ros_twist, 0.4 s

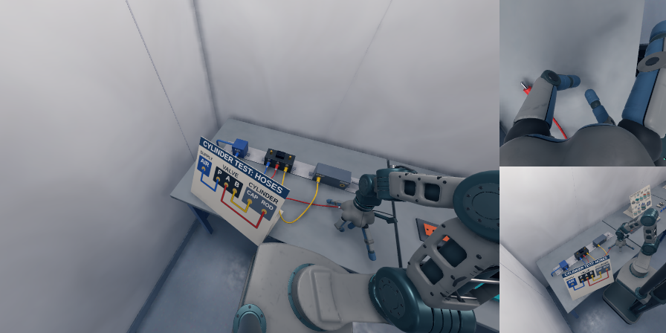R 329 -133 847, -16 -10 -98, -55 84 0, 19, tips 0 -19 157, 124 0 138, 0 19 157, -124 0 138. Base. Camera 11 185 1544, 57 18 -80, 30 -96 0

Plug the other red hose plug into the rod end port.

twist: {linear: {x: 0.031, y: 0.001, z: 0.077}, angular: {x: 0.06, y: -0.17, z: -1.18}}
gripper: {position: 0.019}
thumb: {thumb_x: 0.000, thumb_y: 0.000, thumb_z: 0.000}
index: {index_x: 0.000, index_y: 0.000, index_z: 0.000}
middle: {middle_x: 0.000, middle_y: 0.000, middle_z: 0.000}
ring: {ring_x: 0.000, ring_y: 0.000, ring_z: 0.000}
cmd_vel: {linear: {x: 0.000, y: 0.000}, angular: {z: 0.000}}
